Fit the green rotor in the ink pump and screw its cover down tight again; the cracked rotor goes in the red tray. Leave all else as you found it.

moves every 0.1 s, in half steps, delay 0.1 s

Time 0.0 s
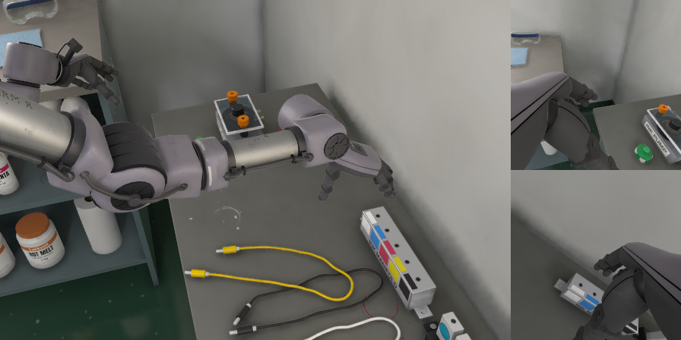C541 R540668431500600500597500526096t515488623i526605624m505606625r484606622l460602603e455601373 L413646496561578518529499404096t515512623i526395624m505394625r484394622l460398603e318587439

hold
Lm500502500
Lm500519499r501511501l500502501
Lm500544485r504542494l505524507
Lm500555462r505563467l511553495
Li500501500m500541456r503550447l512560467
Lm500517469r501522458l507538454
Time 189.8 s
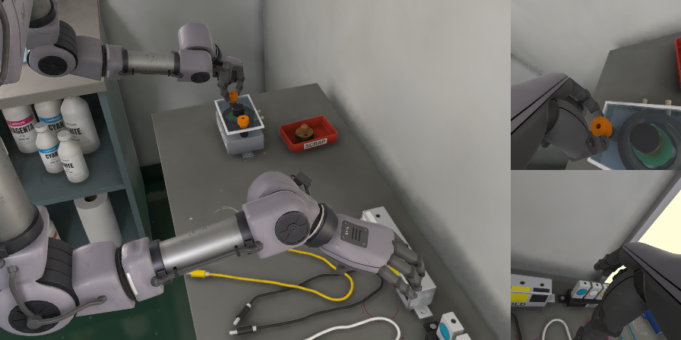C541 R542661377529595506593473476096t515488623i526605624m505606625r484606622l460602603e431619341 L476682541499600500440500420011t515472624i522435625m505457567r489459559l473462554e393614482

L500500504498596498500t502485496i499514496m500500497l500499498
L500500502498592498500t501486496i499513496m500499498r500499498
L500502502498590500500l500499499
L502502502498592500500t501487497m500499499r500499499l500499499
L502502502498592500500i499513496
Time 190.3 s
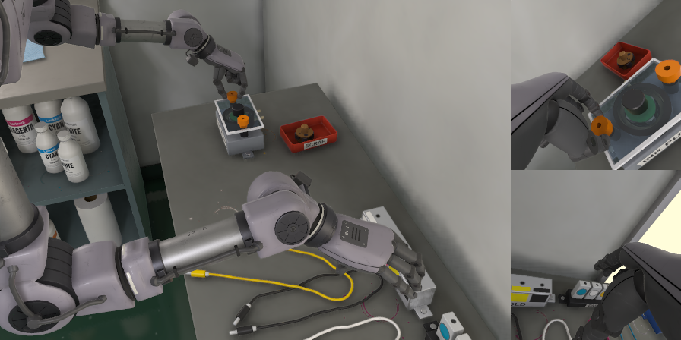C541 R542661377529595506593473476096t515488623i526605624m505606625r484606622l460602603e431619341 L476682541499600501400499493012t516472624i522435625m505456563r488458556l472460551e388605498

L502500500498576500500
L500500500500468500500t497486496i499514496
hold
hold
hold
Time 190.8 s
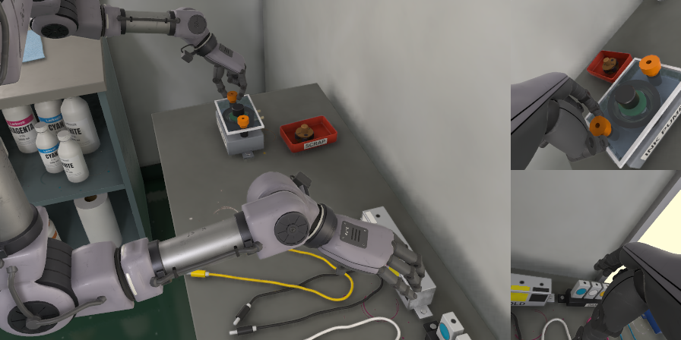C541 R542661376529596506593473476096t515488623i526605624m505606625r484606622l460602603e431619341 L476682541499600501400499504011t512471624i522434626m505455563r488457556l472460551e391603502

Lt505487497
L500500504500508500500t505489497i499511496
L500500504500522500500i499510497
L502500504500542502500t504490498
L502500502500560502500t504488497i499512496
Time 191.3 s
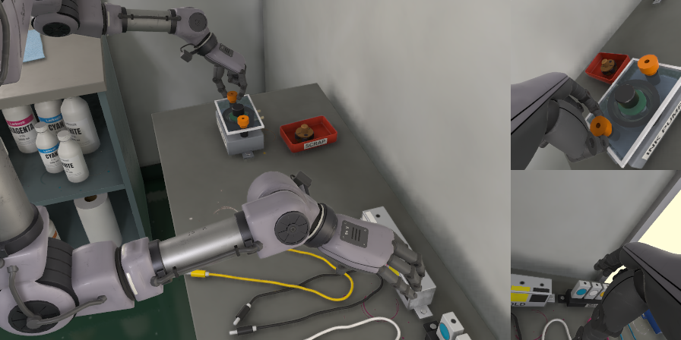C541 R542661377529595506593473476096t515488623i526605624m505606625r484606622l460602603e431619341 L476682541499600501401499510012t514472624i522435625m505455563r488457556l472460551e391603503

L502500500500572500500t503484496i499516495
L502500500498578500500t500483495i498517494
L502500498498570502500t498482495i498518494
L500498498498554502500
L498500500500492500500t497483495
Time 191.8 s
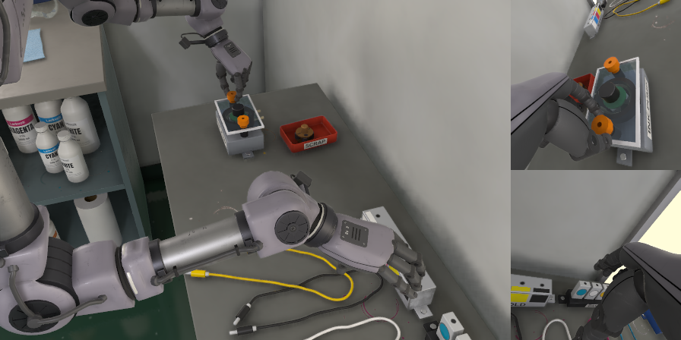C541 R542661377529595506593473476096t515488623i526605624m505606625r484606622l460602603e431619342 L477682541499600501427499569012t519472624i522435625m505455563r488457556l472460551e409600508

hold
hold
L502500502
hold
Lt500487496i499514495
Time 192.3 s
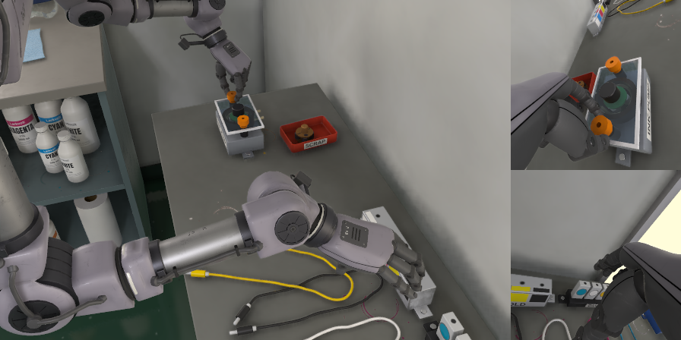C541 R542661377529595506593473476096t515488623i526605624m505606625r484606622l460602603e431619341 L477682541499600501422499562011t516471624i522434625m505455563r488457556l472460551e407600508

Lt500495499i500506499
Lt500501500i500499500
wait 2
Lt500501500i500499500
Lt499503500i500498500
Lt499507500i500494500m500501503r500501502l500501502
Lt500510500i501491500m500501507r500501505l501502505
Lt500510500i501491500m500502507r500501506l501502506
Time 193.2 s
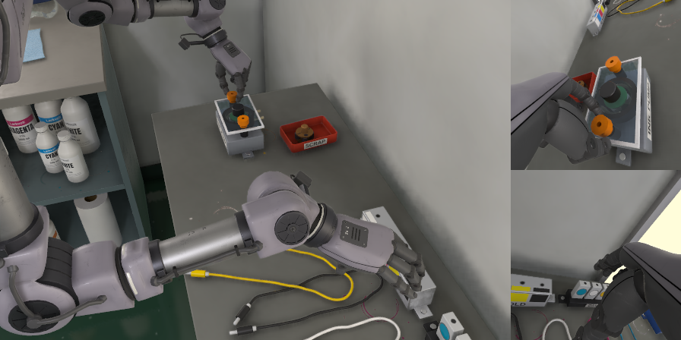C541 R542661377529595506593473476096t515488623i526605624m505606625r484606622l460602603e431619341 L477682542499600502422499562020t515478624i523428626m505456564r488458557l472461552e408600508

Lm500500506r500501506l500501505
Li500498500m500500505r500501505l500500504
Lr500501504
hold
L500498500
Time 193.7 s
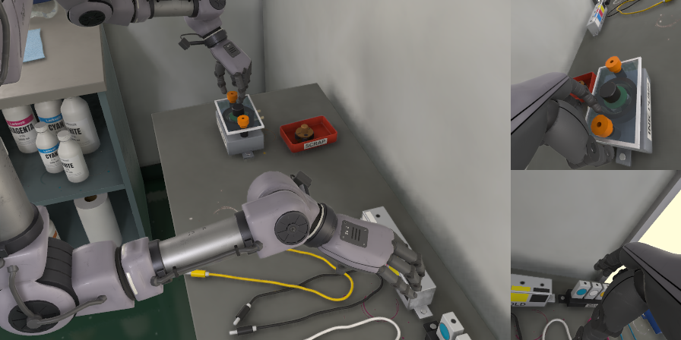C541 R542661377529595506593473476096t515488623i526605624m505606625r484606622l460602603e431619341 L477682542499600501422499562032t515486624i523421626m505457573r489460565l473462559e408600508

L500480500500498500500m500500501
L500460502498492500500
L498446504496474502500
L498446502494456504500
L494452498492448504500
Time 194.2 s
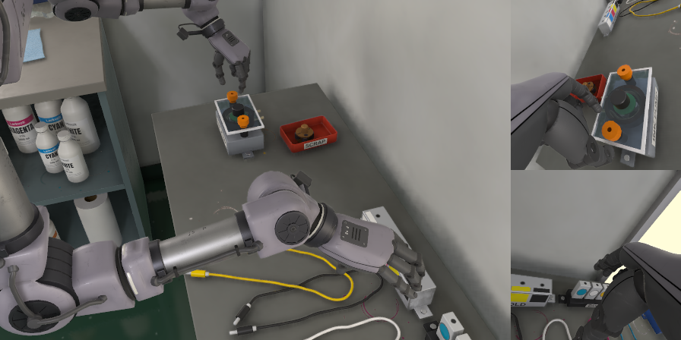C541 R542661377529595506593473476096t515488623i526605624m505606625r484606622l460602603e431619341 L477675542499600500417499555032t515486624i523421626m505457574r489460566l473462559e400598510

L490460498490444502500
L486472498490442502500
L482480497490442500500
L480486495490444500500
L480486495490442500500
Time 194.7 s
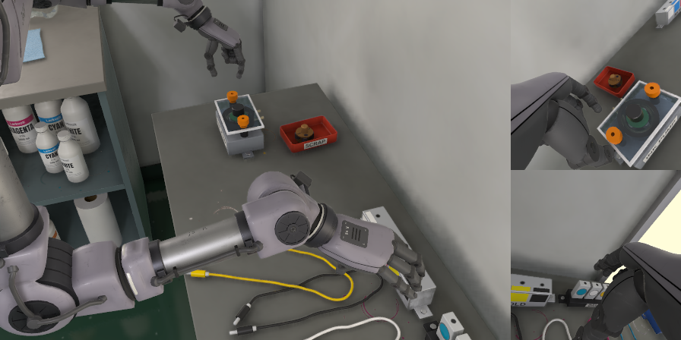C541 R542661377529595506593473476096t515488623i526605624m505606625r484606622l460602603e431619341 L473665541499600490400499503032t515486624i523421626m505457574r489460566l473462559e382592513

L480486495490442498500
L480488495492442496500
L478488495492442496500
L478488493490442496500
L478488495492444494500
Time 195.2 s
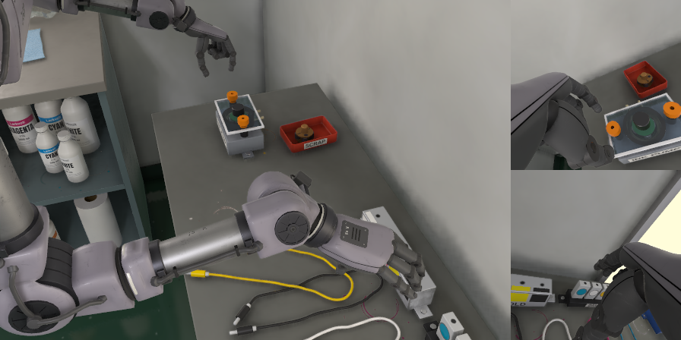C541 R542661377529595506593473476096t515488623i526605624m505606625r484606622l460602603e431619341 L468661539508598484412500452032t515486624i523421626m505457574r489460566l473462559e370589510

L478488495494442494500
L478488493494442492500
L480486493494442492500
L478486493494442492500
L478486493496442492500
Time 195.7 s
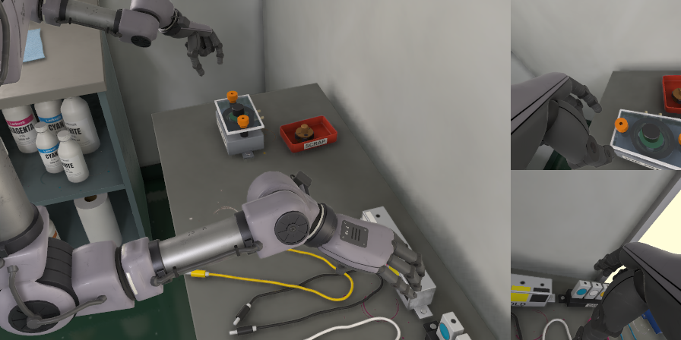C541 R542661377529595506593473476096t515488623i526605624m505606625r484606622l460602603e431619341 L463657538523596486449500414032t515486624i523421626m505457574r489460566l473462559e362589504

L480488491496444492500
L482488491498448492500
L486490494498458492500
L490494496500472494500
L494498500500486498500
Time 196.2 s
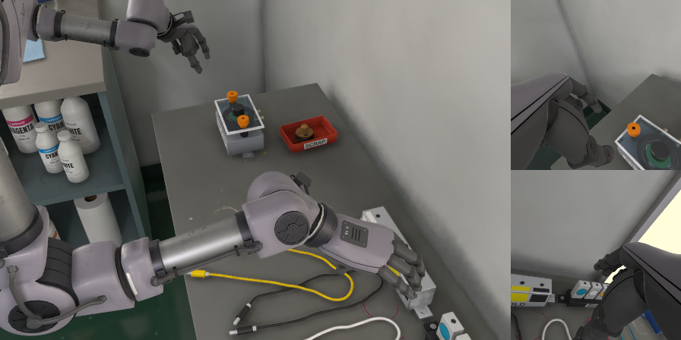C541 R542661377529595506593473476096t515488623i526605624m505606625r484606622l460602603e431619341 L458654536534594497491500400032t515486624i523421626m505457574r489460566l473462559e360595495

hold
L500500500
hold
hold
hold
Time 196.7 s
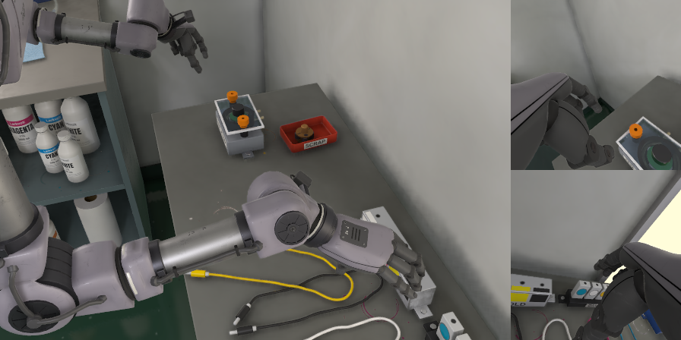C541 R542661377529595506593473476096t515488623i526605624m505606625r484606622l460602603e431619341 L458654536534594498495500400032t515486624i523421626m505457574r489460566l473462559e361597493

hold
hold
hold
hold
hold
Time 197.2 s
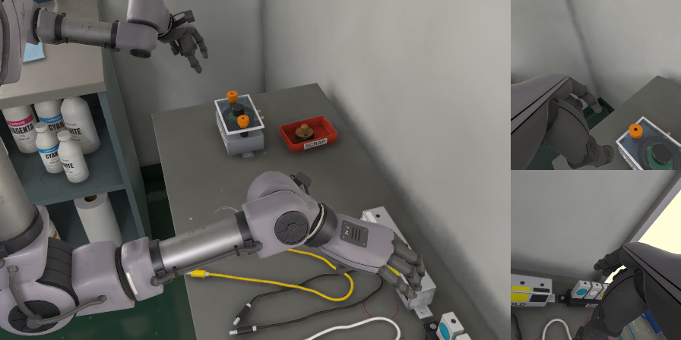C541 R542661377529595506593473476096t515488623i526605624m505606625r484606622l460602603e431619341 L458654536534594498495500400032t515486624i523421626m505457574r489460566l473462559e361597493

done
